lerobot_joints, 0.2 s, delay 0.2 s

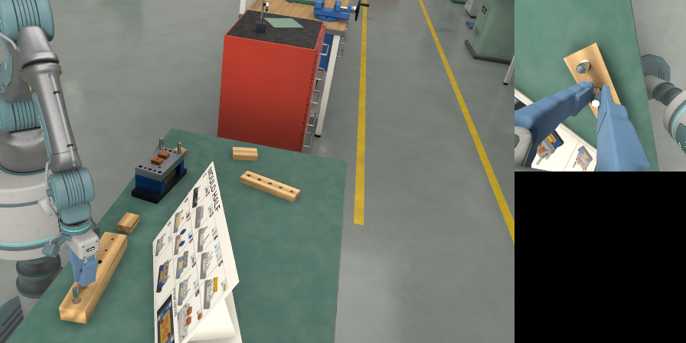R joints 44 32 110 0 38 -100, 405 -355 71, 0 0 -100, -83 55 0, 12. Torso joints 195. Base. Camera 906 -1093 924, -14 83 -53, 97 23 11
{"j1.pos": 43.5, "j2.pos": 32.4, "j3.pos": 109.6, "j4.pos": 0.3, "j5.pos": 37.7, "j6.pos": -100.2, "grip.pos": 14, "t1.pos": 194.6, "forward.pos": 0.0, "left.pos": 0.0, "turn_left.pos": 0.0}

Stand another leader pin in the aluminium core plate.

{"j1.pos": 37.1, "j2.pos": 22.5, "j3.pos": 116.5, "j4.pos": 0.2, "j5.pos": 40.6, "j6.pos": -88.8, "grip.pos": 0, "t1.pos": 194.6, "forward.pos": 0.1, "left.pos": 0.1, "turn_left.pos": 0.0}
